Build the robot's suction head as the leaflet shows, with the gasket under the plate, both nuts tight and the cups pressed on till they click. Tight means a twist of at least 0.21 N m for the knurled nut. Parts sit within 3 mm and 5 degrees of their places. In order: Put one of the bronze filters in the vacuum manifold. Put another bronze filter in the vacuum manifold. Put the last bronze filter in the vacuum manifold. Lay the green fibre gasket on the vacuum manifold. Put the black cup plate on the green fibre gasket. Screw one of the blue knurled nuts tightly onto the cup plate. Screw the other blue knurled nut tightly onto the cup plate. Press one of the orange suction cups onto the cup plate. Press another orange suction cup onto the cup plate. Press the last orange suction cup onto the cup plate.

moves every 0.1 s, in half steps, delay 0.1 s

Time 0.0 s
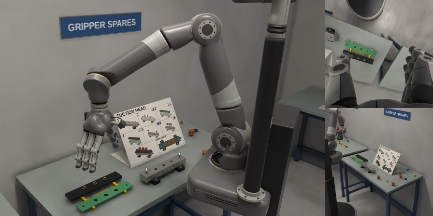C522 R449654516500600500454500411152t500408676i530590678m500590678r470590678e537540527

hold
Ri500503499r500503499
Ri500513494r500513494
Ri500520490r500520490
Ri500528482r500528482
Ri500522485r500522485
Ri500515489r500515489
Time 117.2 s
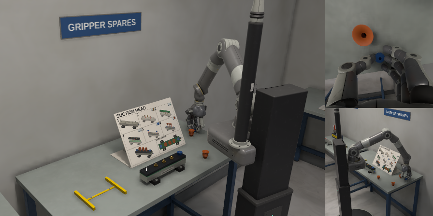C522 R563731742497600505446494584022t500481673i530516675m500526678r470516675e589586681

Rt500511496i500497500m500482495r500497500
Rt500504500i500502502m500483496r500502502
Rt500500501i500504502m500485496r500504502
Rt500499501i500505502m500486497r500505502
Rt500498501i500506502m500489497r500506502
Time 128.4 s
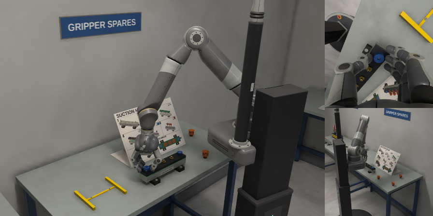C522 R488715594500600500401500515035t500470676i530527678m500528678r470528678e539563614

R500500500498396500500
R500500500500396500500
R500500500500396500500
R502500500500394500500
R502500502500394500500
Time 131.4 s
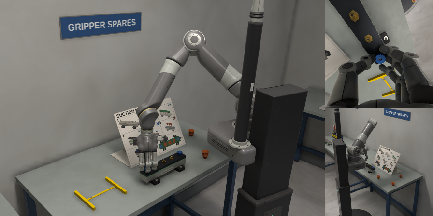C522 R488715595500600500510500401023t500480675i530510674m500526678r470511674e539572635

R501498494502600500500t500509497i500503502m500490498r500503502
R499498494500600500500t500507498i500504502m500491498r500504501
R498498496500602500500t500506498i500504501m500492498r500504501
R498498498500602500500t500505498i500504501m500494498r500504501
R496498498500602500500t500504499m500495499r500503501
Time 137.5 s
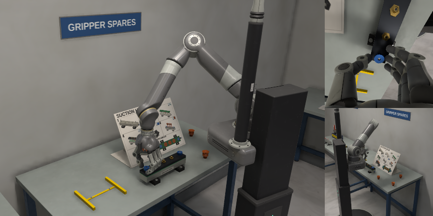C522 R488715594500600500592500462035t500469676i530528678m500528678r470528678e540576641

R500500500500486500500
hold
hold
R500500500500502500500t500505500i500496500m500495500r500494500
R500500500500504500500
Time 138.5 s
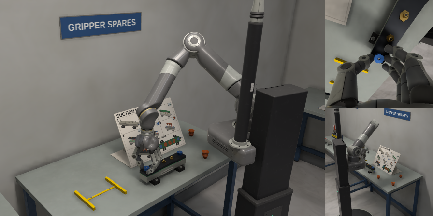C522 R488715594500600500591500459027t500475676i530522678m500525679r470521678e540575640

R502500500500596500500t500523489i500490496m500485495r500488495
R502500500500598500500t500521491i500491497r500491497
R502498498500600500500t500519492i500494498m500485495r500494498e498488480
R502498496502602500500t500516494i500498500r500498500
R500498496502602500500t500514495i500500501r500500501
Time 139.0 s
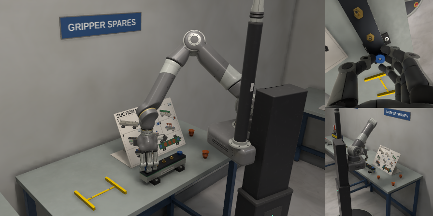C522 R488715595500600500520500402022t500480674i530513674m500525678r470510674e539572635

R499498494500602500500t500512496i500501501m500486496r500502501
R498498496500602500500t500510496i500502501m500488497r500503501
R498498498500600500500t500509497i500503501m500490497r500503501
R496498498500600500500t500507498i500504501m500491498r500504501
R496498498500602500500t500506498i500504501m500490497r500503501
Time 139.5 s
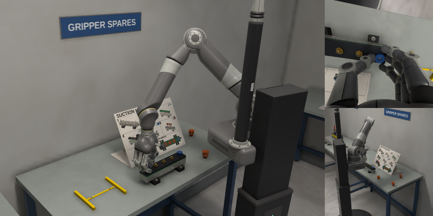C522 R488715594501600500430500429023t500479675i530514676m500525678r470512675e539568627

R496498500502602500500t500506498m500491498e499488470
R498498502502602500500r500502501
R498498502500602502500
R498498502500602502500t500508497
R498500504500602500500
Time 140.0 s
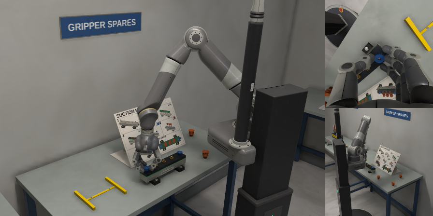C522 R488715594500600499402500520023t500477676i530518676m500524679r470515677e539564618

R498498504500602500500
R498498504500602500500
R500500504502602500500r500499500
R500498504502602500500t500509497
R500498504500602500500
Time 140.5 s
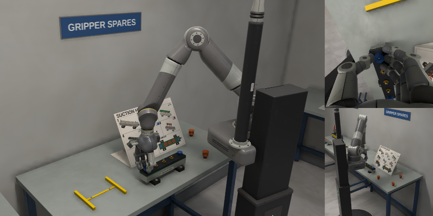C522 R488715594500600499462501593023t500477676i530518676m500523679r470515677e539562607

R500498504500600500500
R500498504500602500500e502498466
R502498504502602500500
R502498504502602500500t500508497
R502498504500602500500
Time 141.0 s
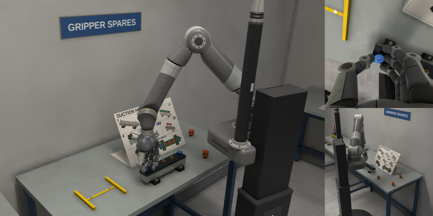C522 R488715594499600500556501583023t500477676i530518676m500523679r470515677e539561596

R502498504500602500500r500501500
R502498502500598500500
R502498502500566500500e501502476
R502498502500526500500t500509497r500499500
Ri500499500m500491497
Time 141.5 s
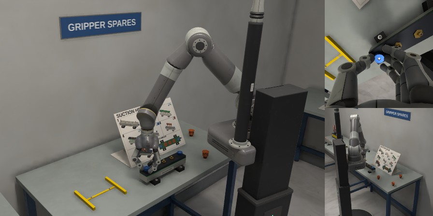C522 R488715594500600500600500508023t500477676i530518676m500523679r470515677e539561586

hold
Rt500508498m500492498
Rt500503499i500501500m500497499
Rt500499500m500501500r500501500
R502498500502472500500t500498500i500503500m500502500r500503500e500500496
R502498500502436500500t500497500i500504500m500503500r500504500
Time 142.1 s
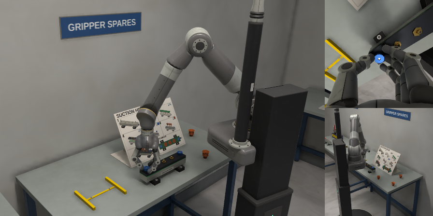C522 R488715594500600500600501508025t500476676i530518676m500524679r470514677e539561586

R500500500500414500500t500496500i500505500m500504500r500505500
R500500502498404500500t500494500i500506501r500510501
R500500500500400500500t500494499i500506501m500502499r500509501
R502500498500398500500t500498500i500505501r500508501
R502500498500398500500
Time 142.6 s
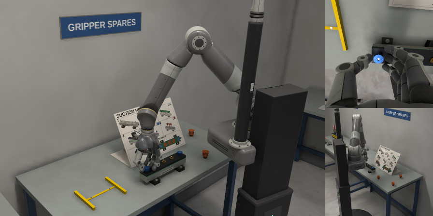C522 R488715594499600500564500577035t500470676i530524677m500528679r470524677e539561593

R500500502500398500500
R500500502500398498500
R500500500498400498500
R500500500498400500500
R500500502500398500500i500501501
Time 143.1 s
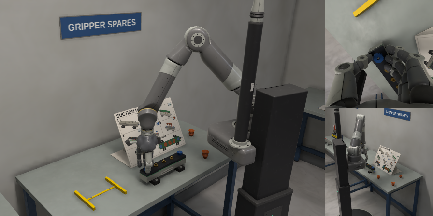C522 R488715594500600500470500595036t500470676i530527678m500528678r470528678e539561604

R502500500500398500500
R500500498498400500500
R500500500498400500500
R502500502500398500500e501512544
R502500500500398500500
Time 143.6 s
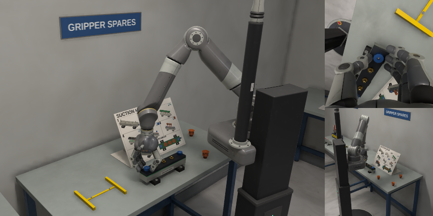C522 R488715594500600499404500527036t500470676i530528678m500528678r470528678e539563614

R500500500500398500500
R500500500500400500500
R500500500500400500500
R500500500500398500500
R500500500500398500500
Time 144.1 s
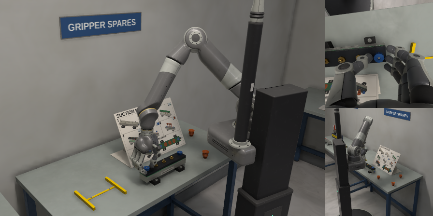C522 R488715594500600500431500427036t500470676i530528678m500528678r470528678e539568627

R500500500500398500500
R502500500500398500500
R502500500500398500500
R500500500500398500500
R500500500500400500500
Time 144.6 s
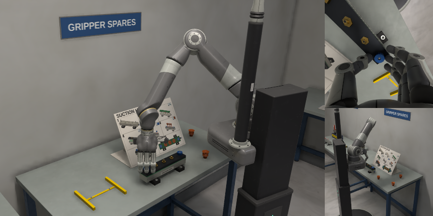C522 R488715594500600500514500401036t500470676i530528678m500528678r470528678e539571633

R500500500500402500500
R500500500500402500500
R500500500500402500500
R500500500500416500500
R500500498500454500500
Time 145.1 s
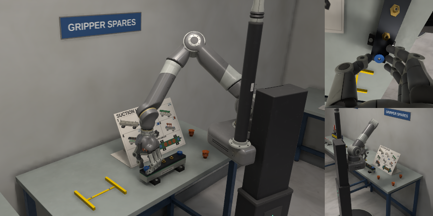C522 R488715595500600500589500455036t500470676i530528678m500528678r470528678e540574639

hold
hold
hold
Rt500505500i500494500m500495500r500496500
hold
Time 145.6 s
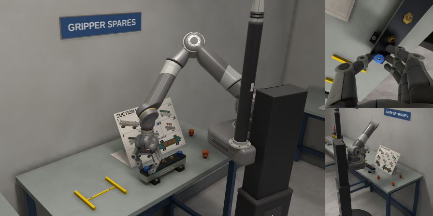C522 R488715594500600500596500474034t500470676i530527679m500528678r470527678e540575640

R502500500500502500500t500505500i500494500m500495500r500496500
R500500500500510500500t500505500i500496500m500495500r500496500
R500500502500544500500t500501499i500499499m500499499r500501500e500498496
R500500500500580500500t500512496i500494498m500494498r500496499
R500498500500596500500t500521491i500489496m500488496r500491497
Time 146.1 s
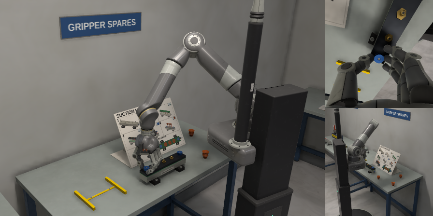C522 R488715595500600500587500451026t500475676i530521678m500524678r470523678e540575640

R500498498502600500500t500527488i500486495m500485495r500486495
R502498498500602500500t500523489i500490496r500490496e498486480
R502498496500602500500t500521491i500494498m500482494r500494498
R501498494500602500500t500516494i500500501m500484496r500500501
R501498494500600500500t500513495i500502502m500486497r500502502
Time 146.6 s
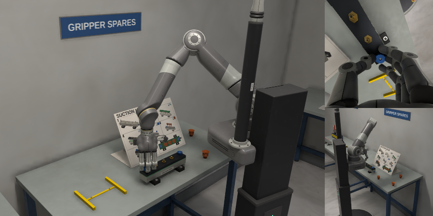C522 R488715595501600500508500400022t500481674i530507673m500526678r470510673e539571634

R499498494502600500500t500511496i500504502m500487497r500504502
R496498496502602500500t500509497i500504502m500489497r500504502
R496498496500602502500t500506498i500505502m500491498r500505502
R496498498500602502500t500504498i500505501m500492498r500505501
R496498500500602500500t500503499i500504501m500494498r500504501e499490472
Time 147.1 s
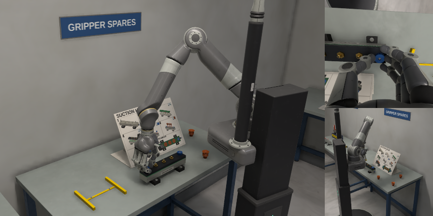C522 R488715594500600500416500446023t500478675i530513676m500524678r470516677e539566623

R496500502500600500500i500503501r500503501
R498498502500600500500t500506498i500501500m500493498r500501500
R498498502500602500500t500511496i500498499m500491497r500498499
R498500502502602500500
R498498502502602500500t500512496
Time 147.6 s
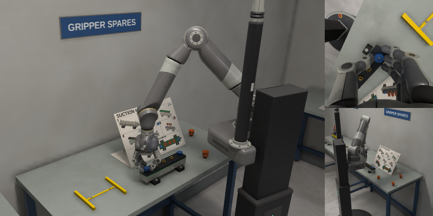C522 R488715594501600499405501531023t500477676i530515676m500523678r470518676e539564616

R498498502500602500500t500513496i500498500m500490498r500498500
R498498502500602500500
R498498504502602500500m500490497
R498500504502602502500t500511496i500501500m500491497e502494466
R498500504500602502500t500508497m500493497r500502500
